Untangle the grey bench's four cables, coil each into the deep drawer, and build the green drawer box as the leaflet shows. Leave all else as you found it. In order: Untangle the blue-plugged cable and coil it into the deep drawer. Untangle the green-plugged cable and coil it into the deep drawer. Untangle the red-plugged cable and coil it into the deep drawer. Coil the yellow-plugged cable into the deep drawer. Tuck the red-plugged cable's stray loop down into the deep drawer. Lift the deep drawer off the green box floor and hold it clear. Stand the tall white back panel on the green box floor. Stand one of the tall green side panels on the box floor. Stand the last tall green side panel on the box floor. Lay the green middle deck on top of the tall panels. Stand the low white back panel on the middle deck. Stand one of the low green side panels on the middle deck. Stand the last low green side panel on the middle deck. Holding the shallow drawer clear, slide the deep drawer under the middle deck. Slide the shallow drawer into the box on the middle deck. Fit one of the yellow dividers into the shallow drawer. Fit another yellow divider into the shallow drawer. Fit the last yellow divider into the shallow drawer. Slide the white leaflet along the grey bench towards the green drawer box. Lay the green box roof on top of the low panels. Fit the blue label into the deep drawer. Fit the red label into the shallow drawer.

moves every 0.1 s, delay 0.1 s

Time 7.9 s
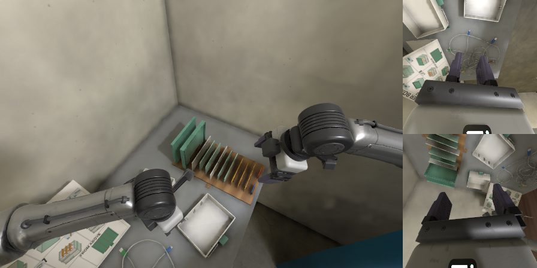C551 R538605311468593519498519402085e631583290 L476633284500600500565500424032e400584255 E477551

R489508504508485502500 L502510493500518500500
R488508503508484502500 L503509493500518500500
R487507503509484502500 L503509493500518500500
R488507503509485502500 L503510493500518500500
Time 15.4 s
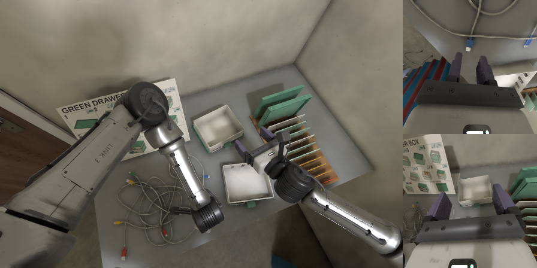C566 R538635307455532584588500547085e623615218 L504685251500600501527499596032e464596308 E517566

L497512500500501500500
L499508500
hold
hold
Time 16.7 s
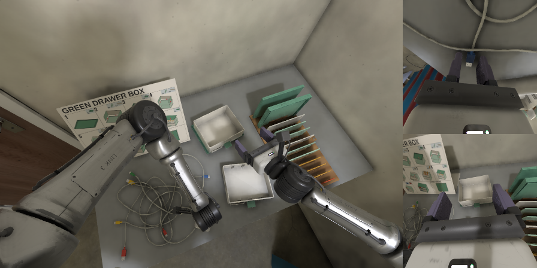C566 R538636307455532584588500547085e623615218 L504700251500600500530500595032e462608304 E517566

L500502500
hold
L500500500500500500468
hold
hold
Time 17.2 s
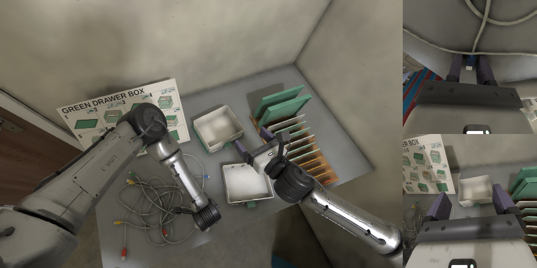C566 R538636307455532584588500547085e623615218 L504701251501600500530500595032e462609303 E517566

hold
hold
hold
hold
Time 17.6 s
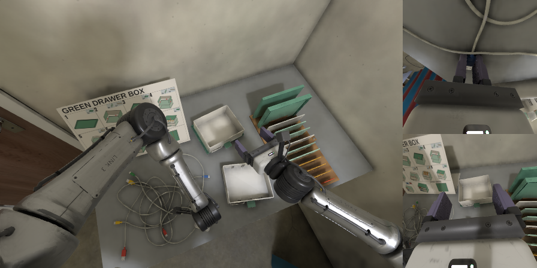C566 R538636307455532584588500547085e623615218 L504701251501600500530500595015e462609303 E517566

hold
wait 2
L500488500
L500474501
L498461503500499501500
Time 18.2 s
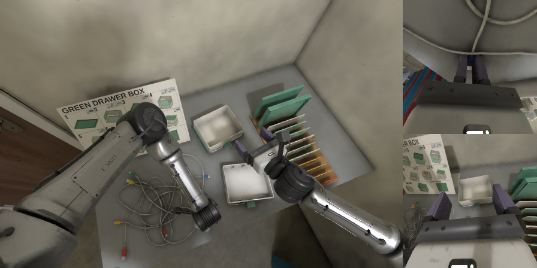C566 R538636307455532584588500547085e623615218 L504700250501600500530500595014e462608304 E517566

L496454505
L492451510499497501500e487465516
L488452515499495502500e480463517
L485453519499494502500
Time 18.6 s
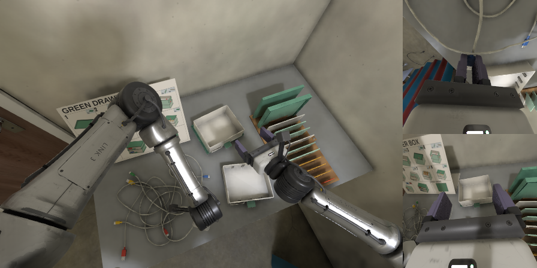C566 R538636307455532584588500547085e623615218 L503680253500600499528501596014e459595310 E517566

L485454521499494502500
L484455522498494503500
L484454522498494503500
L484454522499494502500
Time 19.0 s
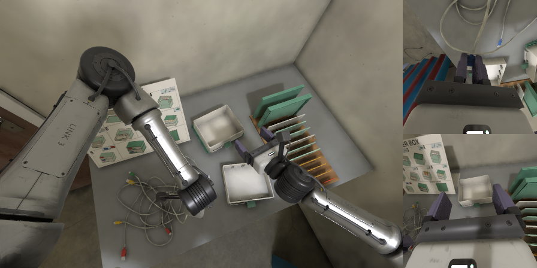C566 R538635307455532584588500547085e624615218 L496660262497600497519503598014e448576316 E517566

L484454522499493502500
L485454521498493501500
L488454520497492499500
L491453518497490496500
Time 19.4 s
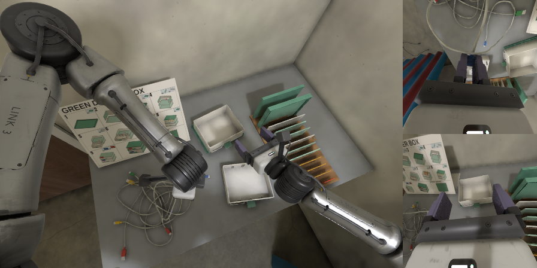C566 R538635307455532584588500547085e624615218 L489639271496600495509506599014e432557316 E517566

L494453516497489493500
L498454514497488490500
L500458512496488488500
L502462511496488487500
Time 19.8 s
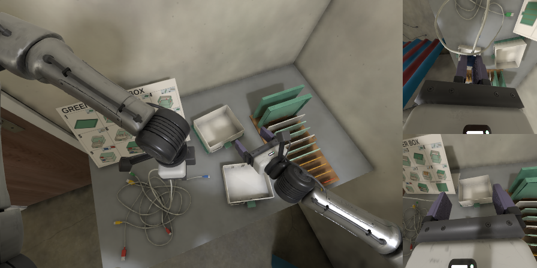C566 R538635307455532584588500547085e624615218 L486618278507599490493510599014e411545311 E517566

L504465509497489487500e468492485
L506467508497489486500e471495486
L506468507497489486500e473499487
L505469507497489486500e476499486
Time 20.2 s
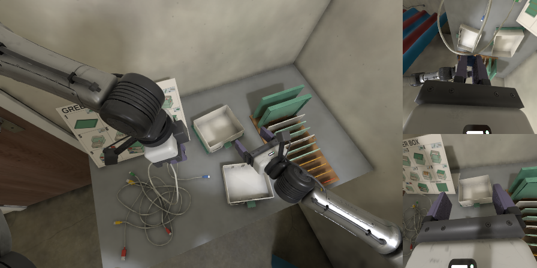C566 R538635307455532584588500547085e623615218 L488602282529595488479518596014e396542304 E517566

L505469507497489486500
L506469507497489486500
L506469506497489486500
L506469506497489486500
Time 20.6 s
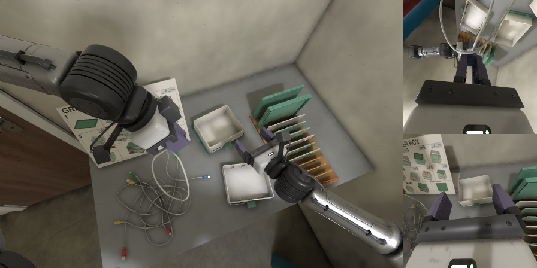C566 R538635307455532584588500547085e624615218 L490588285550586491468528591014e386542299 E517566

L505468507497489486500e485498488
L505468508497489486500e486497488
L505468507497490486500e488498490
L505468507497490486500e489499491
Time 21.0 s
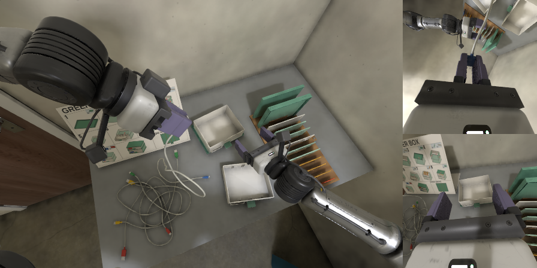C566 R538635307455532584588500547085e624615218 L492574288568574498460539583014e379542293 E517566

L505468507497489486500e491497491
L504468507497489486500
L504468507497489486500
L504469507497490487500
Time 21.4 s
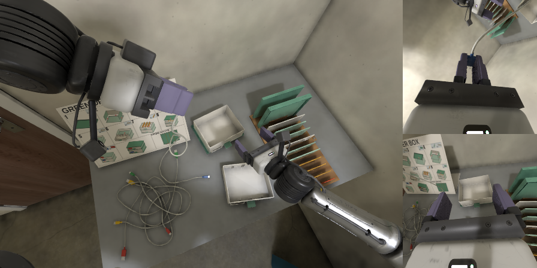C566 R538635307455532584588500547085e623615218 L494560291581558507457552574014e375541290 E517566

L503471507497491488500
L502477505498492490500
L502485503499495493500e498495496
L501492502499498496500
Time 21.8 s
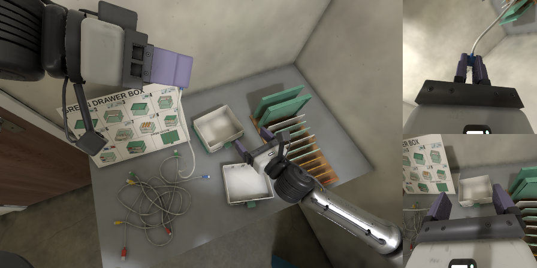C566 R538635307455532584588500547085e623615218 L495548294589543517457562566014e374539288 E517566

hold
hold
hold
hold
